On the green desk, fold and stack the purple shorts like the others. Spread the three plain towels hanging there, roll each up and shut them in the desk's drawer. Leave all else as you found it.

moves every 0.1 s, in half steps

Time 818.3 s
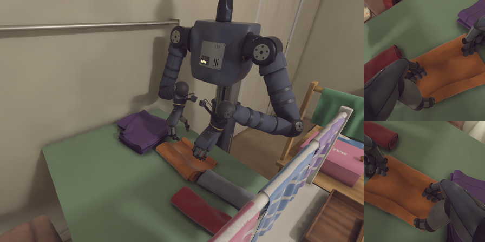C532 R504639439539592501427532439056t515511624i521582625m504583626r488583622l472586610e478619523 L526639412508592538573469561057t515489625i521418625m504417625r487417622l472414609e618609415

R451502462489500512500t500497500i500503500m500503500l500503500 L453502465491500512500t500503500m500497500r500497500
R444504458489500512500t500497500i500503500m500503500r500503500l500503500e468488487 L446504457491500512500t500504500i500497500m500497500r500496500l500497500
R439506453489500512500t500497500i500504500m500503500r500503500l501503499e467486484 L439504453489500512500i500497500m500497500l501499500
R439506453491500512500 L440506456489498512500l501499500
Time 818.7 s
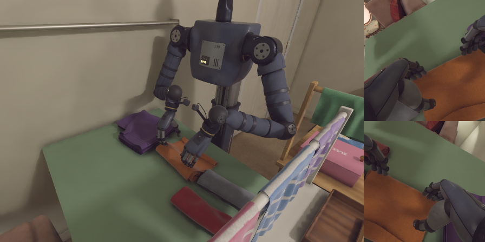C532 R491640429531595494425520437064t515508624i521587625m504586625r487587622l473588609e471617521 L513640402500595531575480563064t515493625i521414625m504414625r487413622l473411609e610611413

R462504471494500507500l500501500 L463504473t500501500l500499500
Rt500499500m500501500 L490500491497500503500m500499500
hold
R502498502
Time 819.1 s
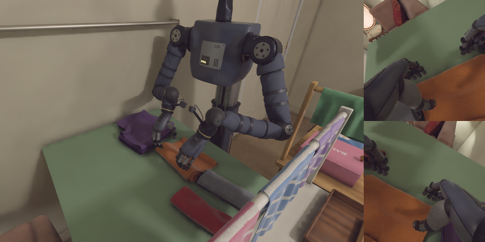C532 R488640426529595493425518437066t515507624i521587625m504587625r487588622l472590609e469616519 L510640399497596529576483563065t515493625i521413625m504413625r487413622l472410609e607611412

R500502500t500498500i500501500m500501500r500502500l500501500 L500504500t500502500i500498500m500498500r500498500l500499500
R498522500497500503500 L498524500500500502500
R498542500495500505500t500498500i500502500m500502500r500502500l500502499 L498542500497500505500t500503500i500498500m500498500r500497500l500498499
R500544502495500505500 L500544502494500507500
